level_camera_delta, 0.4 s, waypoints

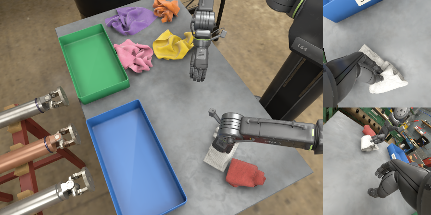R 133 757 564, 0 100 0, -12 0 -99, 40, tips 13 13 104, 17 66 105, 4 66 106, -10 66 102, -23 68 92. L 203 807 315, 43 72 54, 45 -69 56, 2, tips 12 -28 106, 19 -42 105, 3 -44 106, -11 -39 102, -23 -40 92. Base. Camera 1679, -3 88 48, 100 3 0

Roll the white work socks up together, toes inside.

R500500500 L491515484509492493498t502483494i498509496m500504498r500501499l500500500
